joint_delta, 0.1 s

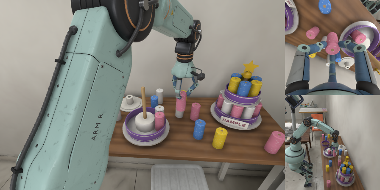R joints 28 26 79 4 67 -123, 485 -253 193, 0 0 -100, -7 100 0, 36, tips 0 -25 146, 22 13 146, -23 13 146. Torso joints 251. Base. Camera -82 -164 559, 83 12 -55, 10 -99 -7

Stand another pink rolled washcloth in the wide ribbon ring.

R454470502497528520485t500514494i481490491m518490491 B500500500
